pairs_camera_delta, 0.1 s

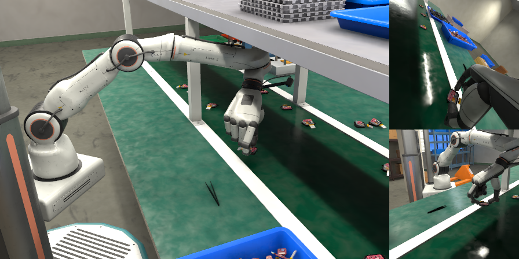R 176 68 1208, 2 92 40, -37 37 -85, 24, tips 24 36 155, 24 98 157, 9 64 89, -15 61 79, -31 59 72. Camera 1363, -3 -90 -43

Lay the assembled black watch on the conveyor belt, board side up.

position x=+11 y=-19 z=+44 rotation rx=+0.0 ry=-8.4 rz=-4.2 grip=-15 thumb thumb_x=+0 thumb_y=+4 thumb_z=-2 index index_x=+0 index_y=-4 index_z=-2 middle middle_x=+0 middle_y=-1 middle_z=+0 ring ring_x=+0 ring_y=+1 ring_z=+0 little little_x=+1 little_y=+0 little_z=+0
